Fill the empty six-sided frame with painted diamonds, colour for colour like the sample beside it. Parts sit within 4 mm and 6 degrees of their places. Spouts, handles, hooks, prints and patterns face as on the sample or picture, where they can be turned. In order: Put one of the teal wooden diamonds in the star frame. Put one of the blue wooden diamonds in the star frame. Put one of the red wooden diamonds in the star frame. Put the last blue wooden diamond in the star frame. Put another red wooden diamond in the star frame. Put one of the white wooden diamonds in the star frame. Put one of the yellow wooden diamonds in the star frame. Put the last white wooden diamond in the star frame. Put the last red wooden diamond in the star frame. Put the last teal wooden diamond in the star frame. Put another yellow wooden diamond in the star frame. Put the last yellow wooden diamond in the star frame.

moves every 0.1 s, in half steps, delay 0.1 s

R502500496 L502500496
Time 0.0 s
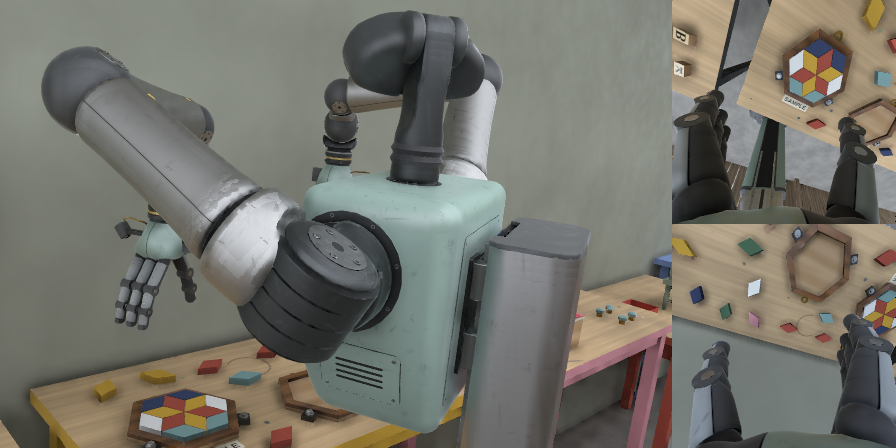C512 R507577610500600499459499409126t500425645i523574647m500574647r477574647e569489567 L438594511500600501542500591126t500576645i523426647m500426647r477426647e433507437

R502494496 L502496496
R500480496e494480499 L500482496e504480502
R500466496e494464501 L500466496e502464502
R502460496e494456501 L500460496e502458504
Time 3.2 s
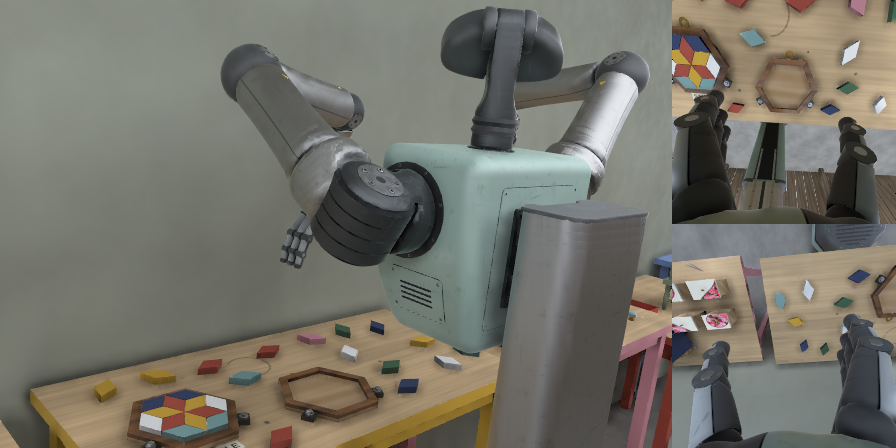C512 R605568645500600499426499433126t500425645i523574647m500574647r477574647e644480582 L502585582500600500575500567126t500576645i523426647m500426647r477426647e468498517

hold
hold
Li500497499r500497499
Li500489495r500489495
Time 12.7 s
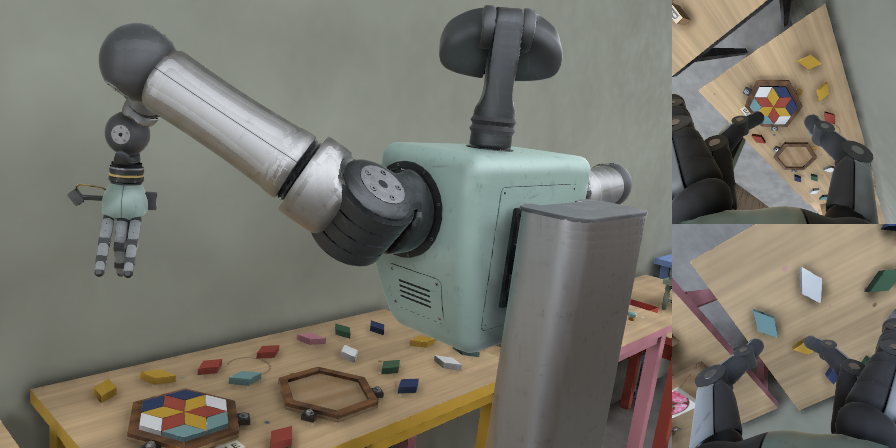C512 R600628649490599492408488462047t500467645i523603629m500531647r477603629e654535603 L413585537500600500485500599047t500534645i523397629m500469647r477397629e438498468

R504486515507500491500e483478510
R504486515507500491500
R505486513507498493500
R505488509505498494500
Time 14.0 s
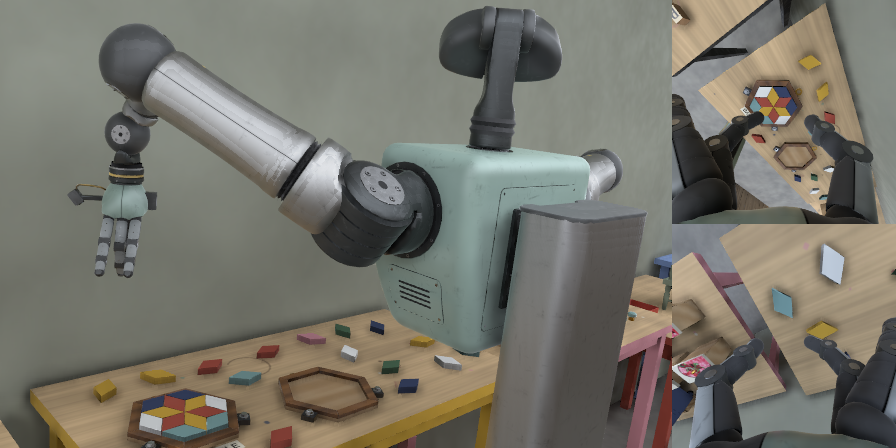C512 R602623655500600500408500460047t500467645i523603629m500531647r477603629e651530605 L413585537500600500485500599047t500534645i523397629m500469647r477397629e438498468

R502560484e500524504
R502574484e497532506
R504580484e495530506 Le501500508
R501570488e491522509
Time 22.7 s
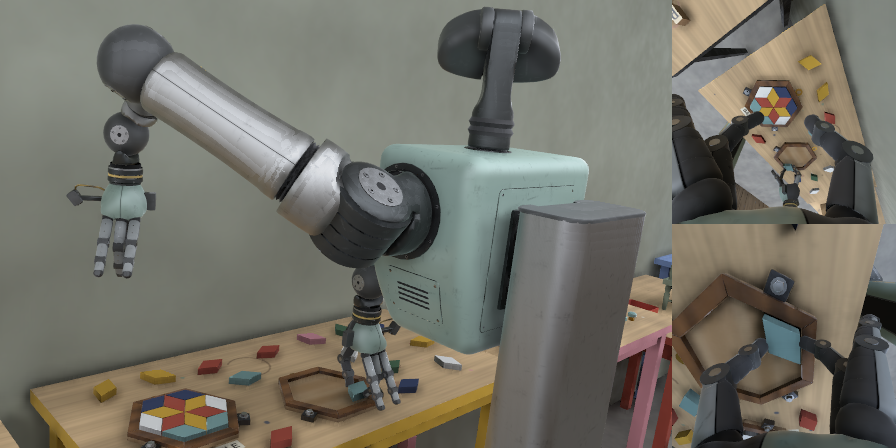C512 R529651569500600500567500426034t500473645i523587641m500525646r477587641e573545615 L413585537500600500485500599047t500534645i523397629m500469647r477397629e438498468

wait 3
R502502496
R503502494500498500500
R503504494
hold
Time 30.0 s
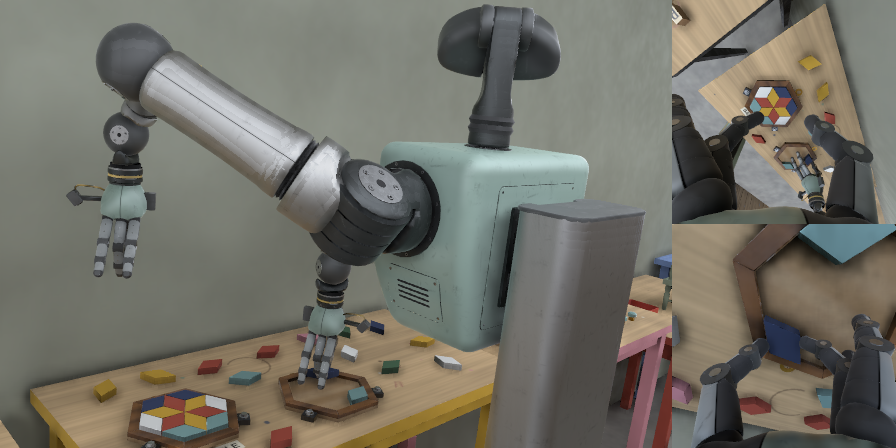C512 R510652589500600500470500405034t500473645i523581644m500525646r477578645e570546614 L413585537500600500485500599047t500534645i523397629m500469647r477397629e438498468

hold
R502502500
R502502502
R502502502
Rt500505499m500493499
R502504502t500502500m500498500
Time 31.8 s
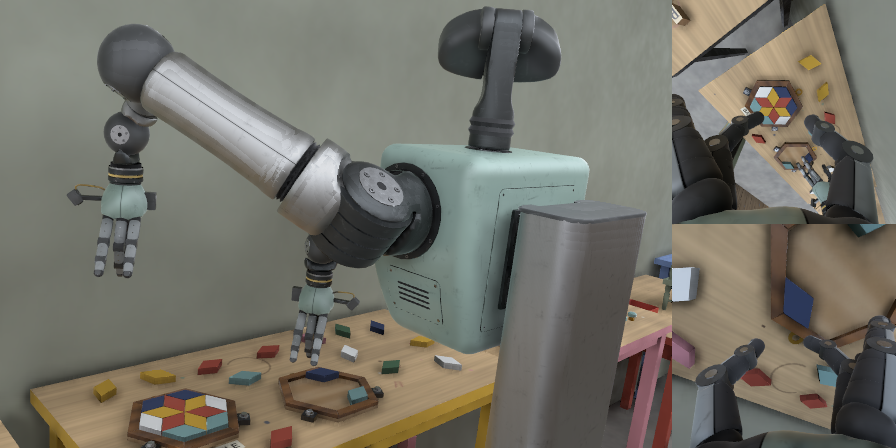C512 R500643600500600500490500401046t500467645i523597634m500531646r477594635e564539612 L413585537500600500485500599047t500534645i523397629m500469647r477397629e438498468

R453500545502464500500i500504496r500507495
R453500545502464500500e447490470
R450502547500466500500i500502498e440492463
R446508548500468500500e435510456
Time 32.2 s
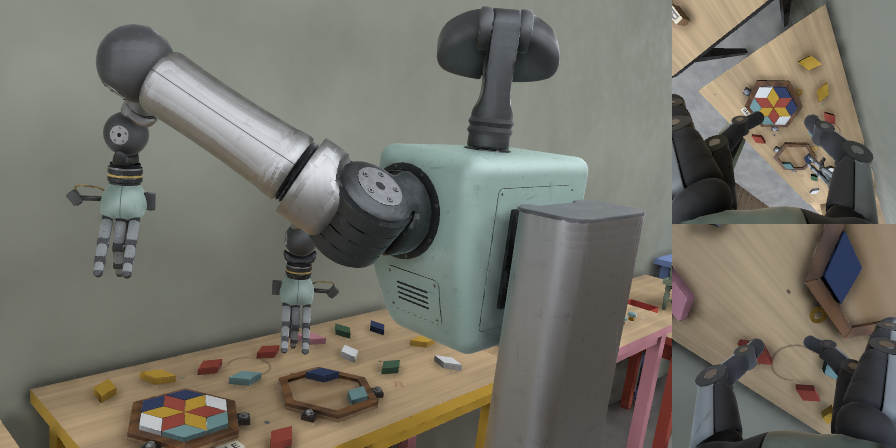C512 R488643610501600500517499401046t500467645i523599632m500531646r477603629e553537605 L413585537500600500485500599047t500534645i523397629m500469647r477397629e438498467

R448516546502472502500i500503498e439524453
R464524534502480502500i500504496e450526458
R482528518502490502500i500502498
R497524506502496500500
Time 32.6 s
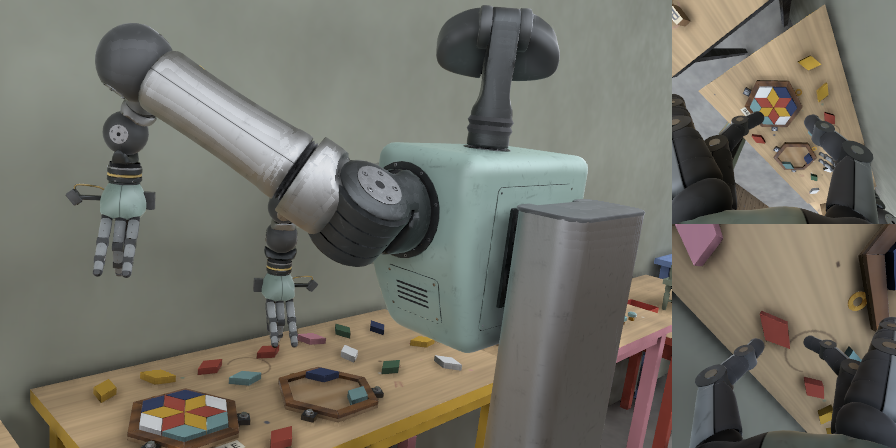C512 R478647619500600500535499406046t500467645i523602630m500531646r477603629e542543597 L413585537500600500485500599047t500534645i523397629m500469647r477397629e438498467

R502508502
R504504500
R504502498
hold
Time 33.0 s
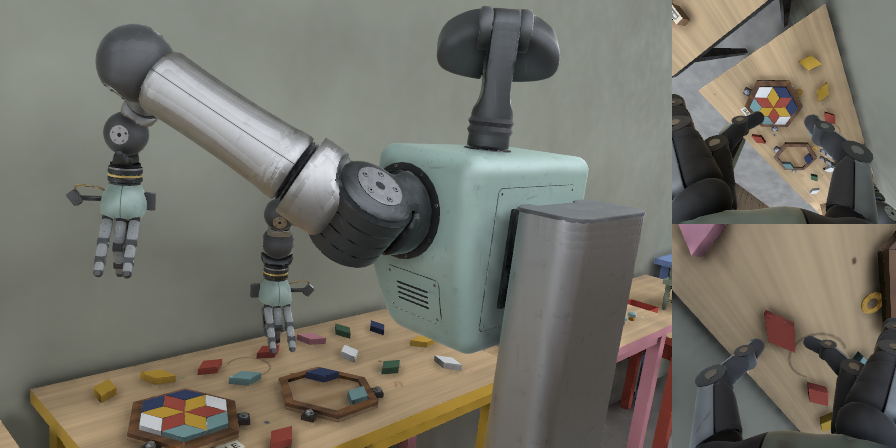C512 R477649619500600500535500406046t500467645i523602629m500531646r477603629e542544596 L413585537500600500485500599047t500534645i523397629m500469647r477397629e438498467

hold
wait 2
R506500499
hold
hold
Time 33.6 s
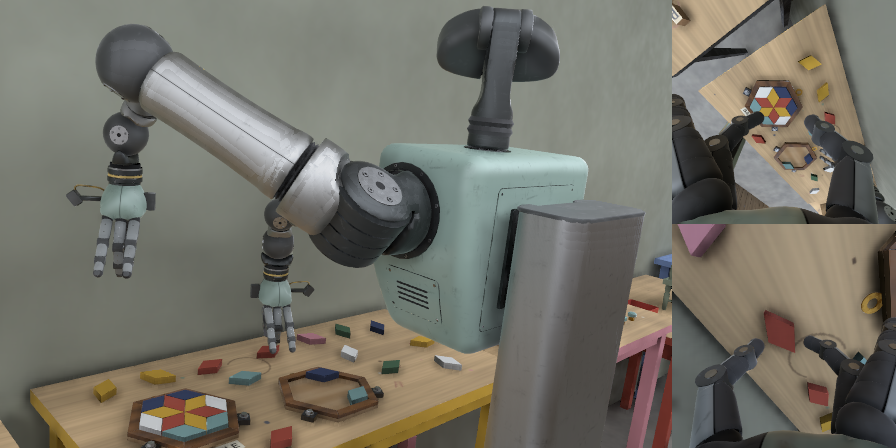C512 R478649619500600500535500406046t500467645i523602629m500531646r477603629e542544597 L413585537500600500485500599047t500534645i523397629m500469647r477397629e438498467

hold
R500516502t500502500m500498500
R498532504t500505499i500496503m500493499r500498502
R498534502t500503500i500501500m500497500r500500499
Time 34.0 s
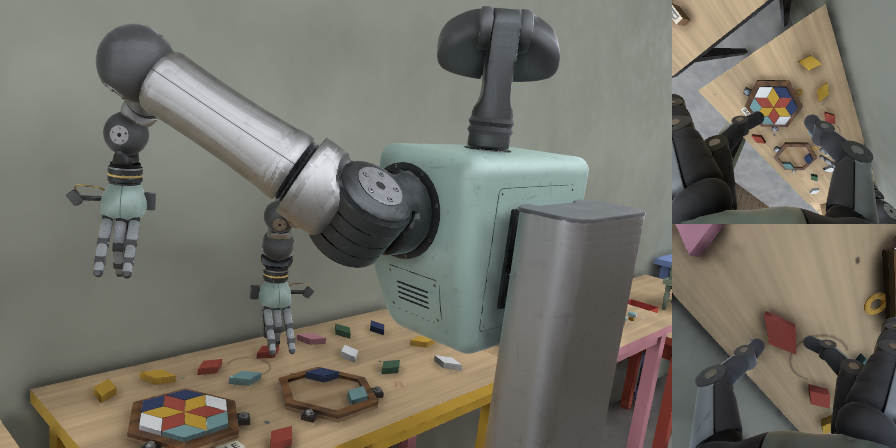C512 R477652620500600500535500407043t500469645i523602630m500529646r477602629e540547595 L413585537500600500485500599047t500534645i523397629m500469647r477397629e438498467

R502526502500502500500t500505500i500501499m500496500
R504514498m500497501r500501499
Rt500502500i500501500m500496500r500502498
Rt500505499i500496504m500491498r500499500
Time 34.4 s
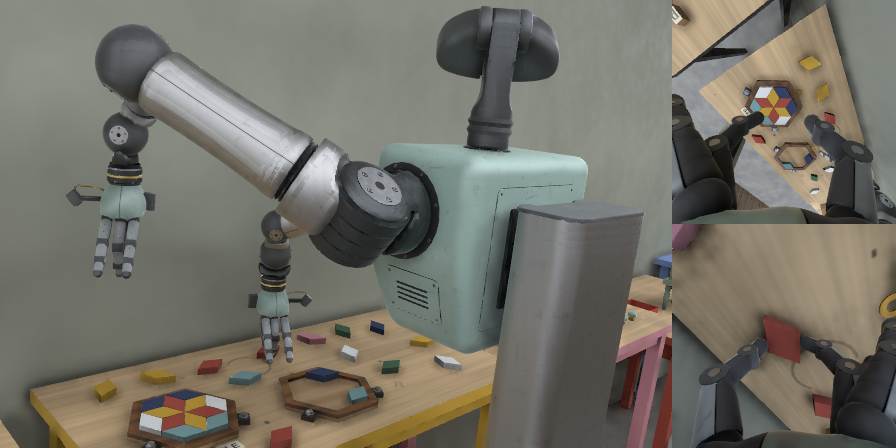C512 R476655620501600500535500406036t500472645i523603629m500526647r477600632e539550593 L413585537500600500485500599047t500534645i523397629m500469647r477397629e438498467

R504498498i500494505m500491497r500496503
R504480500t500507498i500492507m500490497r500494505
R506460497500498502500i500493505r500495503
R516450484500486502500t500508498i500494505r500497502
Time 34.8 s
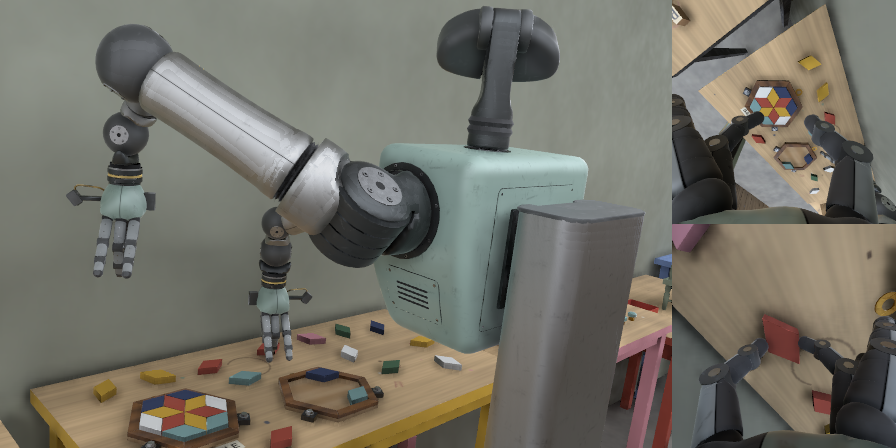C512 R476651620500600500535500406034t500472645i523595635m500524646r477592638e541546595 L413585537500600500485500599047t500534645i523397629m500469647r477397629e438498467

R527452471500474500500i500493505
R532466463500468500500i500493504r500494503
R533482461500464500500
R528492463498464498500i500496502r500495503
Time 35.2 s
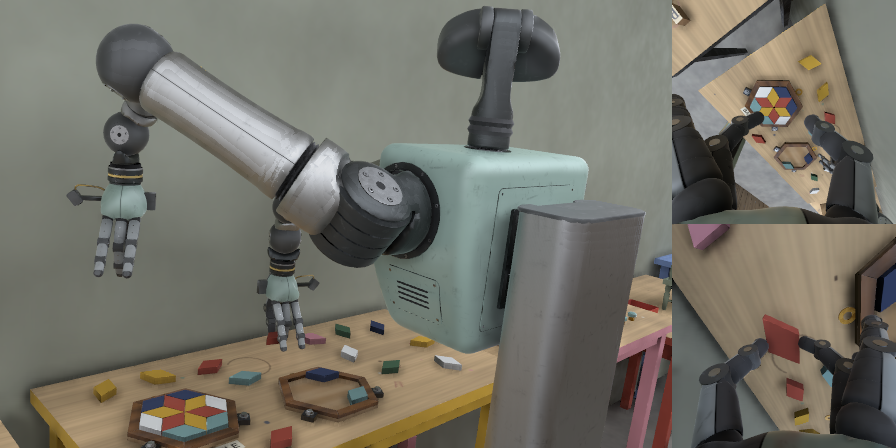C512 R482643613499600501556501417034t500472645i523587641m500524646r477586641e549536603 L413585537500600500485500599047t500534645i523397629m500469647r477397629e438498467

R528496465498464498500i500494503r500494503
R526500467500464500500
R526500469500464500500i500494503
R526500469500464500500i500496502r500497501
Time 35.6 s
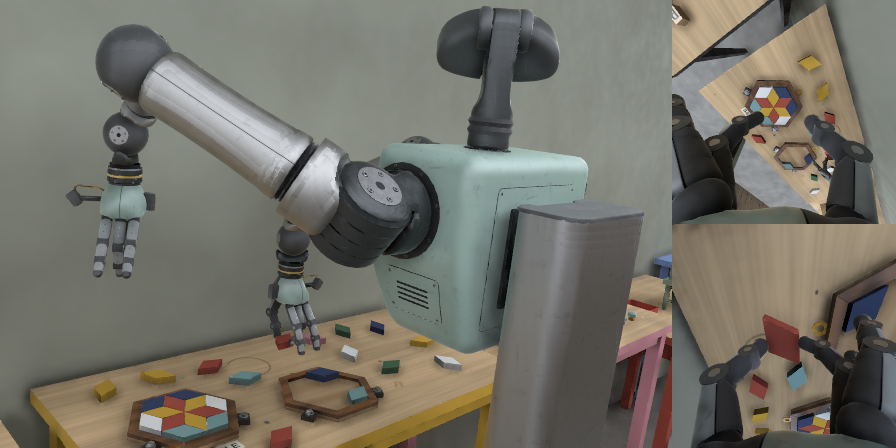C512 R488642605500600500576500436034t500472645i523581644m500524646r477580644e552532605 L413585537500600500485500599047t500534645i523397629m500469647r477397629e438498467

R526502469500464500500
R526502471498464500500
R524500470498464500500
R526500469500464500500e502478498
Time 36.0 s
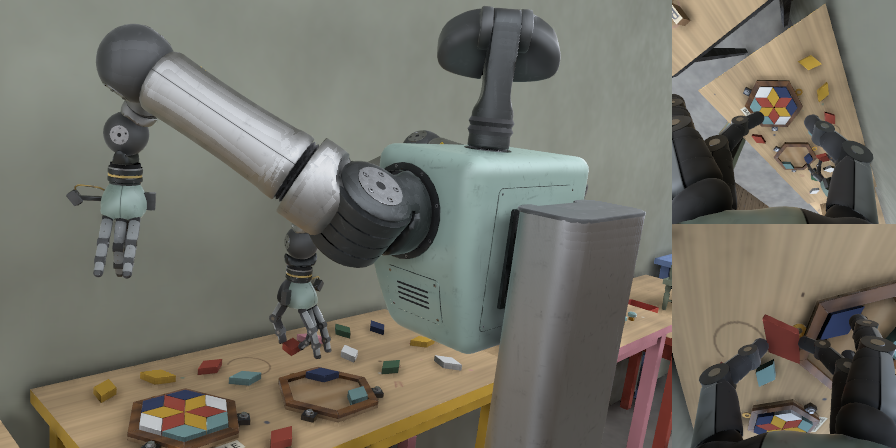C512 R493642599500600500591500459034t500472645i523579645m500524646r477578645e555529606 L413585537500600500485500599047t500534645i523397629m500469647r477397629e438498467

R526502469500464500500
R524502469500464500500
R528502469500464500500
R528502467500464500500
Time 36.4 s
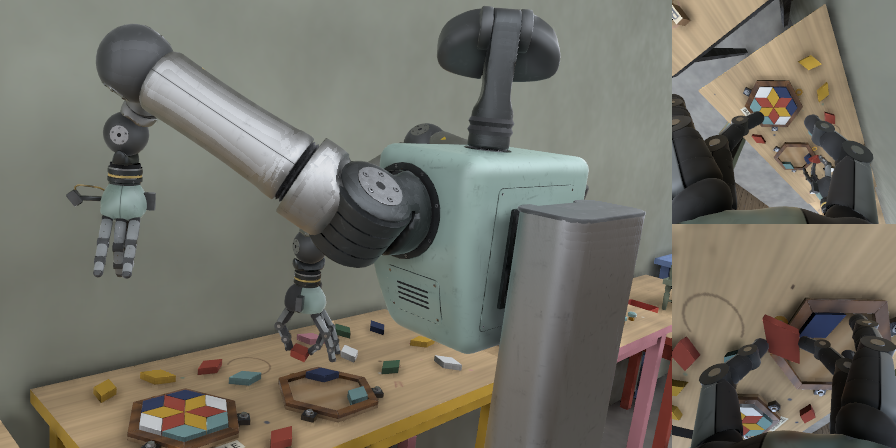C512 R498643592500600500599500486034t500472645i523579645m500524646r477578645e556525606 L413585537500600500485500599047t500534645i523397629m500469647r477397629e438498468

R528504465500464500500
R531508461500464500500e504502502
R533510459500466500500e511514509
R528518465500474500500
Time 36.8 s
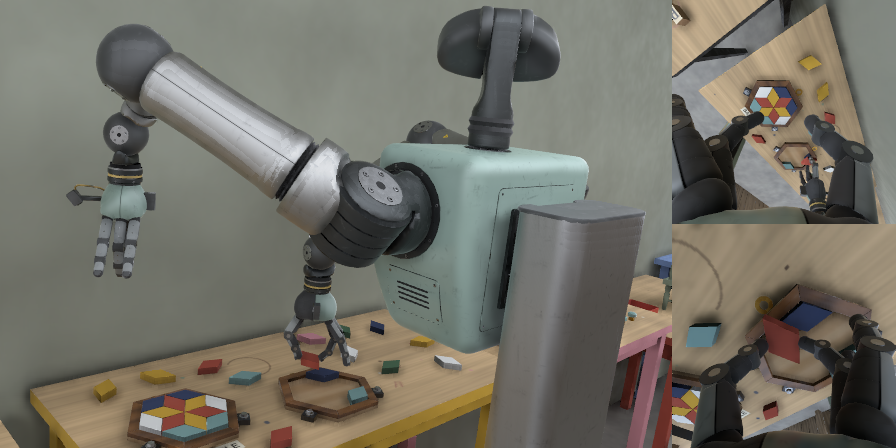C512 R504644584500600500599500513034t500472645i523579645m500524646r477578645e558525608 L413585537500600500485500599047t500534645i523397629m500469647r477397629e438498468

R521526476500482500500
R512520487
R507510495
R502504498500500500500
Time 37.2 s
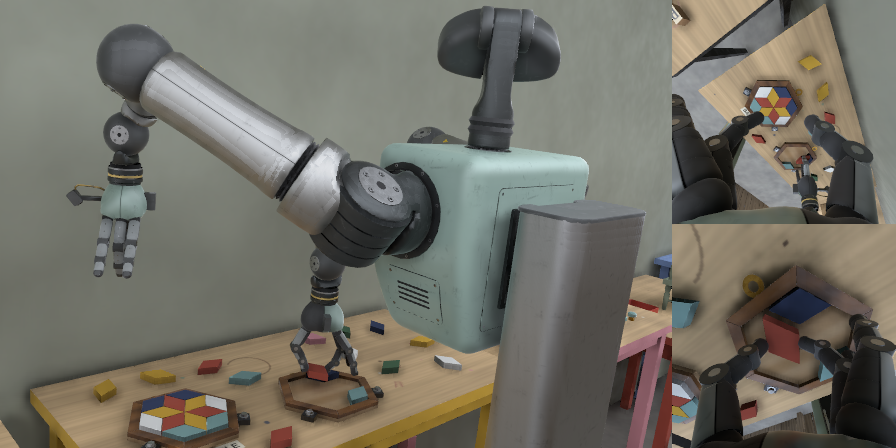C512 R507647580500600500598500521034t500472645i523579645m500524646r477578645e557528608 L413585537500600500485500599047t500534645i523397629m500469647r477397629e438498468

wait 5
R502502500
hold
hold
hold
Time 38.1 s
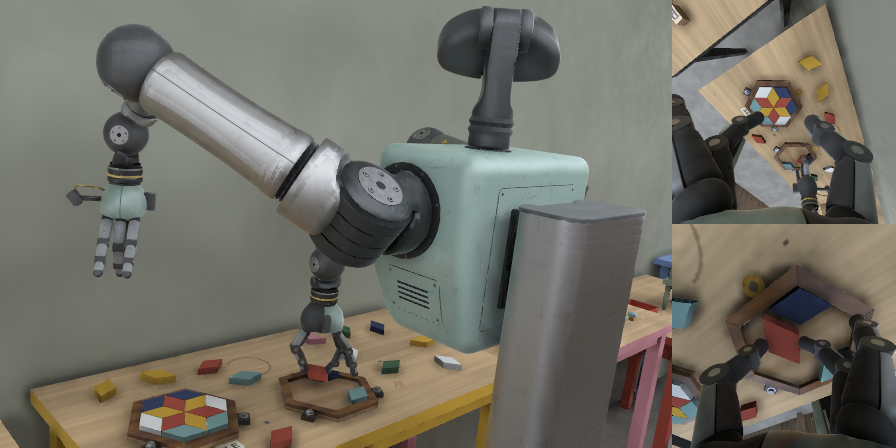C512 R507648580500600500598500521034t500472645i523579645m500524646r477578645e557528608 L413585537500600500485500599047t500534645i523397629m500469647r477397629e438498468

R502506500
R502510498
R502516498
R502518500
R502518500
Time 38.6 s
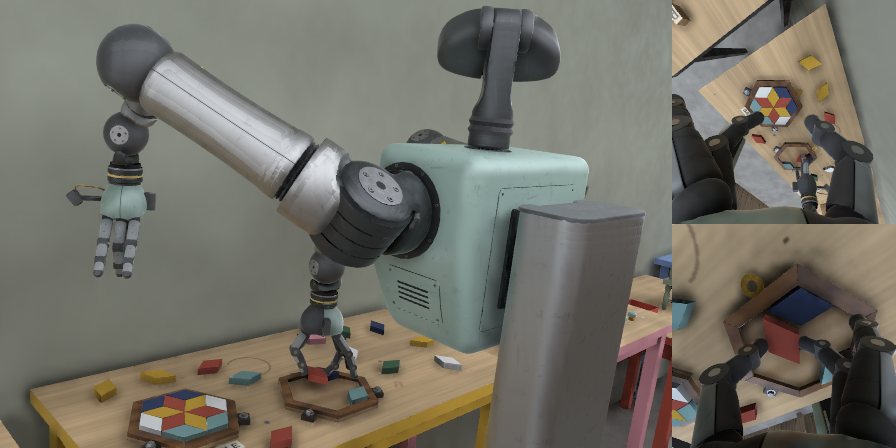C512 R507650580500600500598500521034t500472645i523579645m500524646r477578645e556530607 L413585537500600500485500599047t500534645i523397629m500469647r477397629e438498468

R502516498e504518504
R502510498e507522507
R504504500e509514507
hold
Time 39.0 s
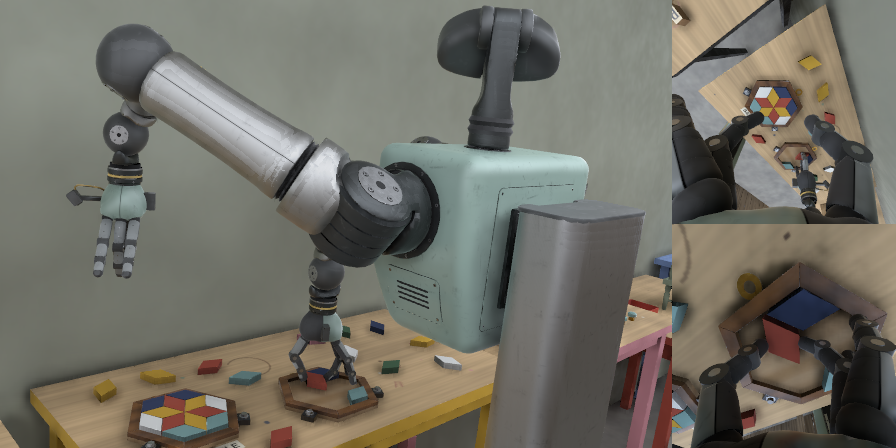C512 R507653580500600500598500521034t500472645i523579645m500524646r477578645e557534608 L413585537500600500485500599047t500534645i523397629m500469647r477397629e438498468

R502502500
hold
hold
hold
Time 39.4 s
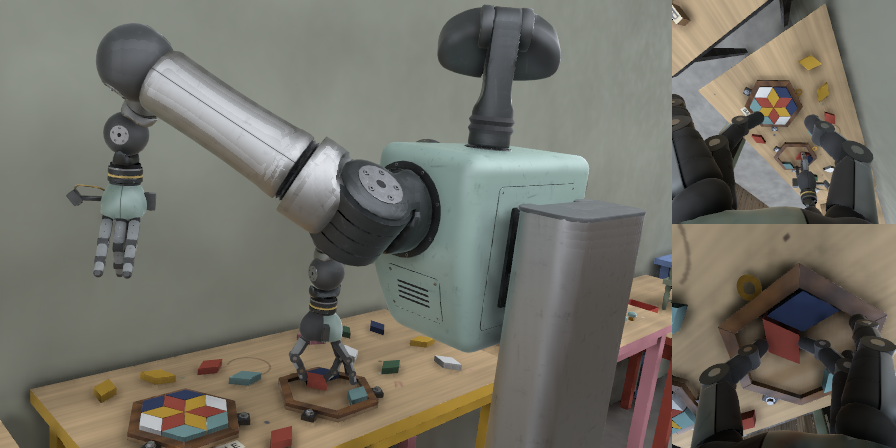C512 R507653580500600500598500521034t500472645i523579645m500524646r477578645e557534608 L413585537500600500485500599047t500534645i523397629m500469647r477397629e438498468

R504502500
R502502502t500505499i500499500m500494499r500499500
R502504502t500502500m500498500r500499500
Rt500499500i500501500m500500499r500501500
R502504500i500501500m500500499r500501500
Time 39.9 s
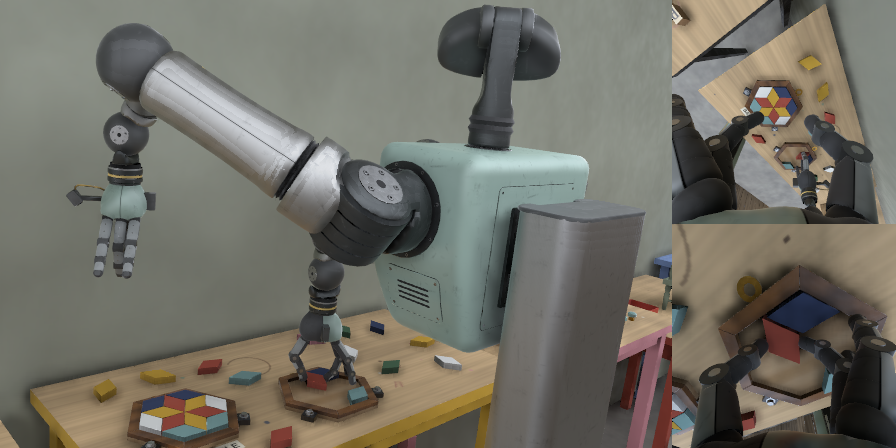C512 R507653581500600500598500521035t500472645i523578645m500525647r477577645e557534608 L413585537500600500485500599047t500534645i523397629m500469647r477397629e438498468

Rt500499500m500501500
Rt500499500m500501500
R504496498t500497500m500503500
R504480500t500496500m500504500
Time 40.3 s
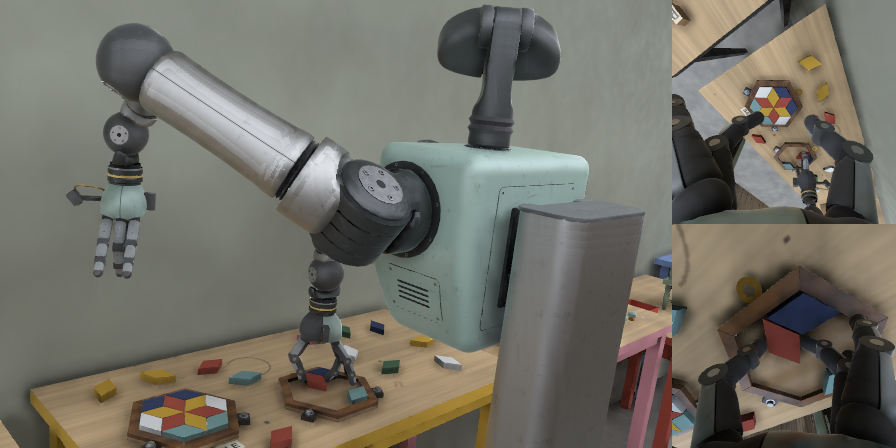C512 R506653581500600500598500521038t500471645i523579645m500527646r477579645e558534609 L413585537500600500485500599047t500534645i523397629m500469647r477397629e438498468

R505462509i500505497r500505497
R518454536500502500500i500513492m500503500r500514492
R533458566500504500500i500514492r500514492
R540474589500506500500i500513491r500513492
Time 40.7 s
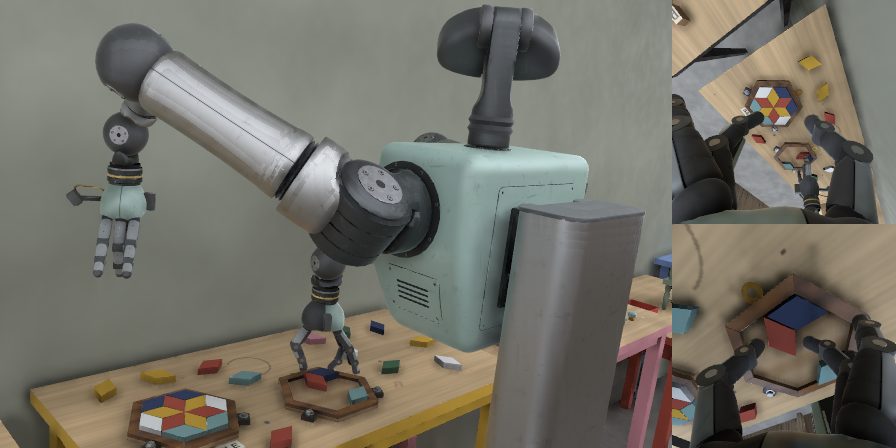C512 R509645586500600500598500520045t500468645i523586641m500530646r477587640e565528612 L413585537500600500485500599047t500534645i523397629m500469647r477397629e438498468

R545490598500508500500i500511492r500510493
R545500598500508500500i500509493r500509493e566506524
R543500598500508500500r500507494e564516521
R545500598500510500500i500504497
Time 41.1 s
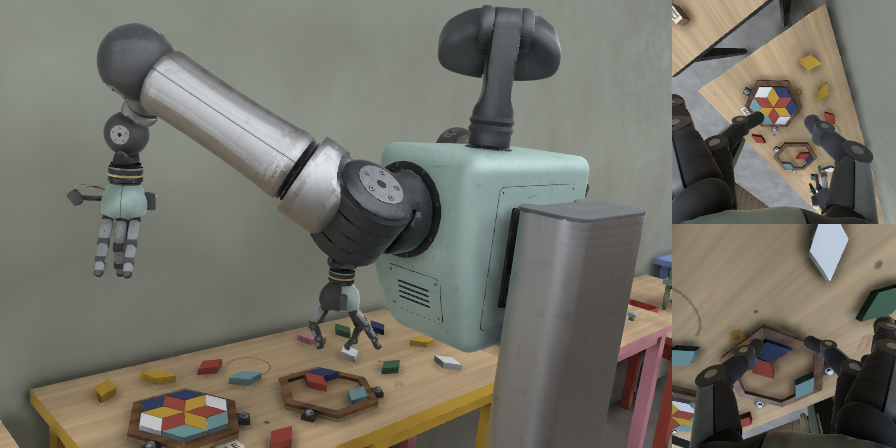C512 R518643608500600500599500515046t500467645i523600631m500531646r477599632e580528617 L413585537500600500485500599047t500534645i523397629m500469647r477397629e438498468

R545500598500510500500e549514512
R545502598500510500500e541514509
R545502598502512500500e530508505
R543500598502512500500e524508505
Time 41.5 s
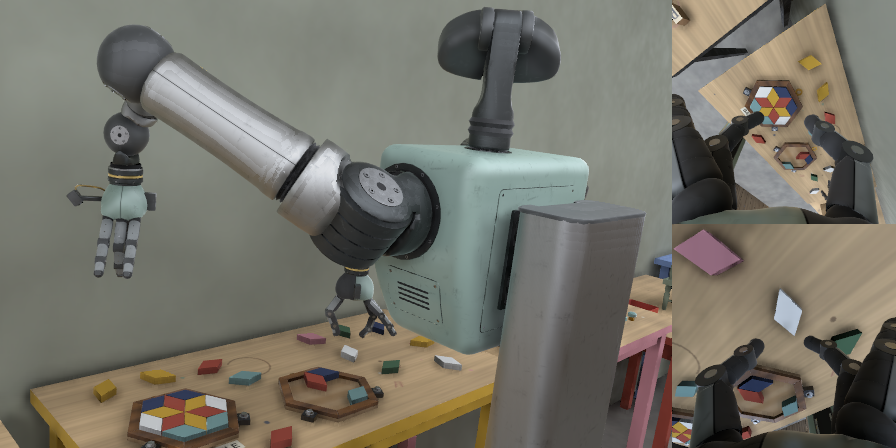C512 R527642630500600499600500507046t500467645i523603629m500531646r477602629e590530620 L413585537500600500485500599047t500534645i523397629m500469647r477397629e438498467

R543502596500510500500e522522504
R543502596500510500500e512518503
R545500596502510500500e500514500
R543498598502508500500e490524499
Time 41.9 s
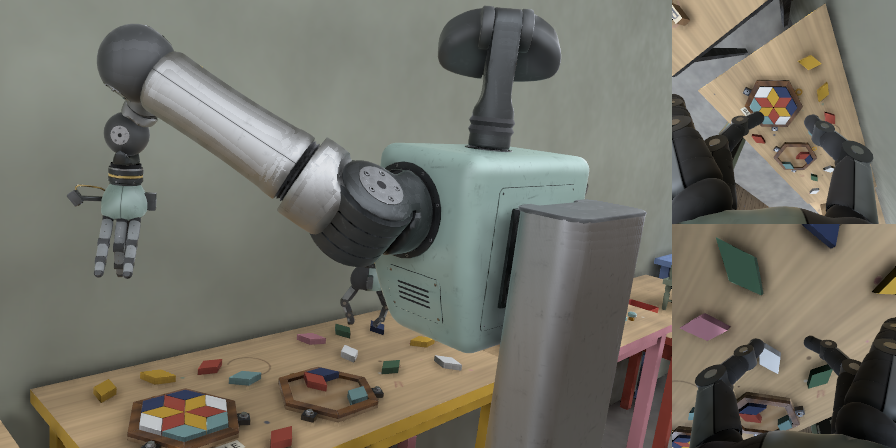C512 R536642652500600499600500499046t500467645i523603629m500531646r477602629e594534620 L413585537500600500485500599047t500534645i523397629m500469647r477397629e438498467

R544504594500508498500
R538510587500506500500
R534516576502504500500
R522522551e455542491
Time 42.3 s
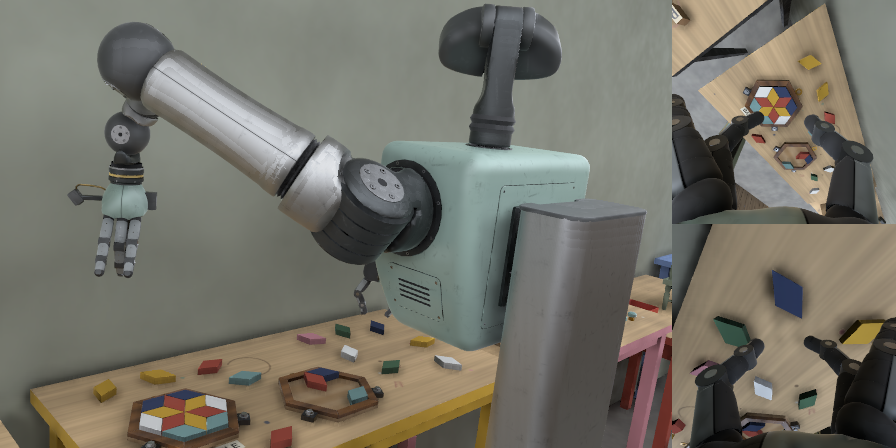C512 R545644672500600499600500494046t500467645i523603629m500531646r477602629e587541619 L413585537500600500485500599047t500534645i523397629m500469647r477397629e438498468

R513528526502502500500e465544490
R507522509
R504508500
hold
